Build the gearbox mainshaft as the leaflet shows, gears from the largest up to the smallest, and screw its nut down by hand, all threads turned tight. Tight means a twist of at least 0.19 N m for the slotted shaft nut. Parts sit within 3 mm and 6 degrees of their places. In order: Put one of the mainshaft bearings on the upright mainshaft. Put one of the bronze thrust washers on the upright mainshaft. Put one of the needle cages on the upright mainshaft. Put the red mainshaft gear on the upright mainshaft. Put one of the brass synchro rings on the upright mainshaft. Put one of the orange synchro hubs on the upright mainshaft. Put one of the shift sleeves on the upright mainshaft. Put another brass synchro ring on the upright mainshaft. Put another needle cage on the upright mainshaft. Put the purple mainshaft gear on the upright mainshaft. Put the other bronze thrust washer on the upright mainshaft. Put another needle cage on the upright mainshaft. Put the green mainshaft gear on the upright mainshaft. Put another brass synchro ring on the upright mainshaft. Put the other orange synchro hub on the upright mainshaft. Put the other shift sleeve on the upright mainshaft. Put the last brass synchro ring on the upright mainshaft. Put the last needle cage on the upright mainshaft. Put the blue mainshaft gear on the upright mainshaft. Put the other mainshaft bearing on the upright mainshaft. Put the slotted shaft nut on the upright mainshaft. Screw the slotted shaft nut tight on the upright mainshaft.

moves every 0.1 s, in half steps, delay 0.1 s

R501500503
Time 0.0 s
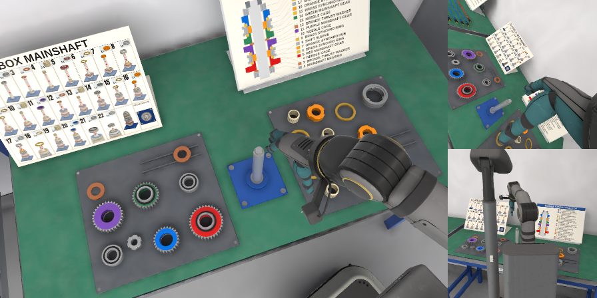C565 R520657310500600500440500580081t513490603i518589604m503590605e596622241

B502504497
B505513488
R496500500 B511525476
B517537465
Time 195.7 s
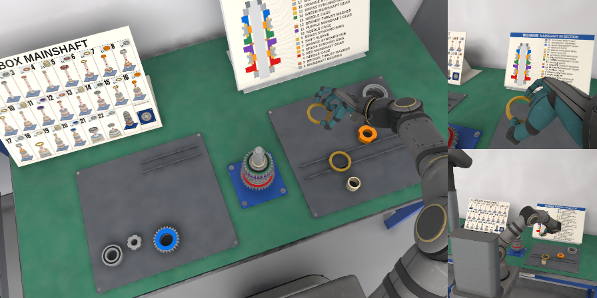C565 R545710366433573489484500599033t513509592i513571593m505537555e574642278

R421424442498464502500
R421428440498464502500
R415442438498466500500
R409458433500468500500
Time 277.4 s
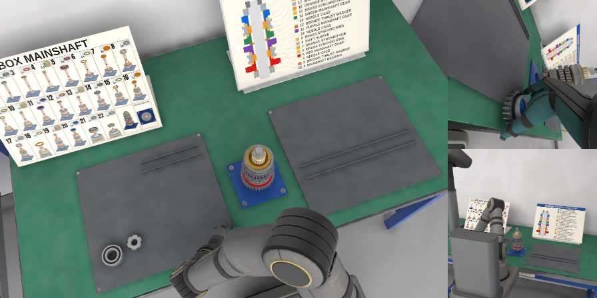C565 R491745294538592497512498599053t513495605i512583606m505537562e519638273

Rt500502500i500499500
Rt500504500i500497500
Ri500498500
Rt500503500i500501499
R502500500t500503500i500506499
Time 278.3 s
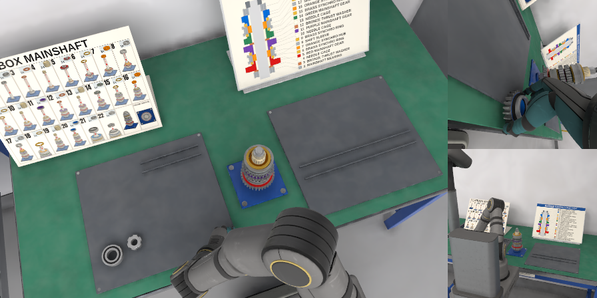C565 R491745294538592497512498599046t513501605i513583606m505537562e519638273

Ri500499500
Rt500509500i500490502m500500498
Rt501517500i501482503m500500497
Rt501521499i501479502
Rm500500497
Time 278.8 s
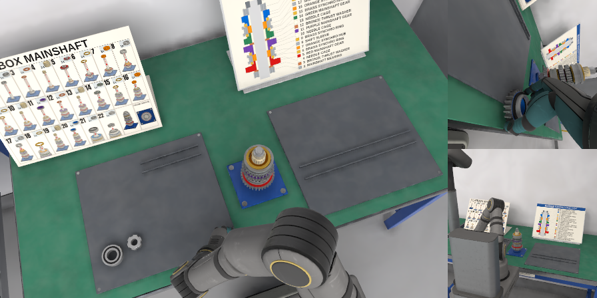C565 R491745294538592497512498599039t513505605i512578607m505537561e519638273

Rt501520498i501481500m500500497
Ri501482500
Rm500500497
hold
hold
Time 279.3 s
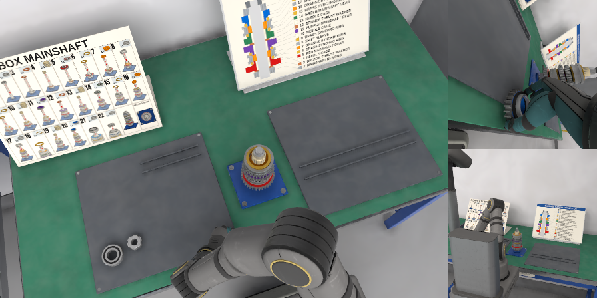C565 R491745294538592497512498599038t513506605i513577607m505537556e519638273

R502488502t502522498i501479500m500500498
R502478502498500500500i501478500m500500498
R502464502490500502500t501523497
R502454504482498505500m500501498
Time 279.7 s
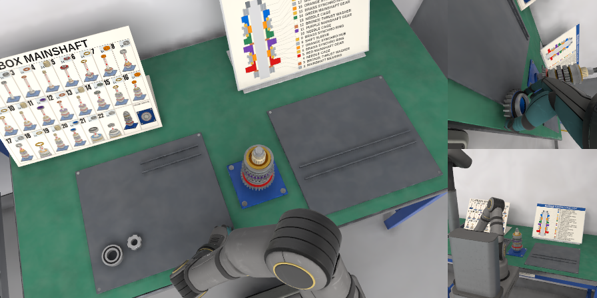C565 R491743294538592496512499599037t514507605i513576607m505537554e520637273

R506442506473500511500
R511436511471500519500
R527440517469502524500
R545452526471504529500
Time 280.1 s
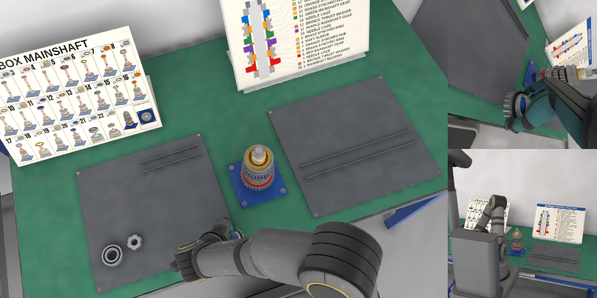C565 R492733295530593481511516598038t513506605i513576607m505538552e529630266

R562472533470506531500
R568486539470508533500
R572496540472510535500
R574498542474512537500
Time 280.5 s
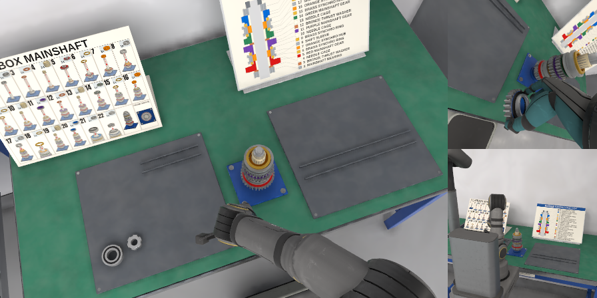C565 R502729300511592462510537593038t513507605i513577607m505538552e539624254

R574498540478514537500
R574498538480516537500
R574500536484518537500
R574500536490518536500
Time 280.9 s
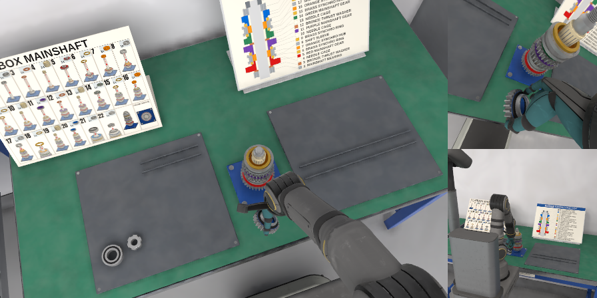C565 R515729306486586450508551586039t513507605i513578607m505538552e544623252

R572500534494520536500
R572500534498520536500
R575500532500520536500e555512523
R575500532504520534500
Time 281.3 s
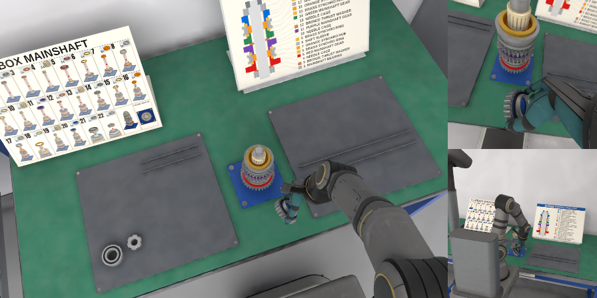C565 R527729312460577451506556583039t513507605i513578607m505538552e550624256

R573500532504522534500
R573502532506522534500
R573502532506520534500
R573502530508520534500
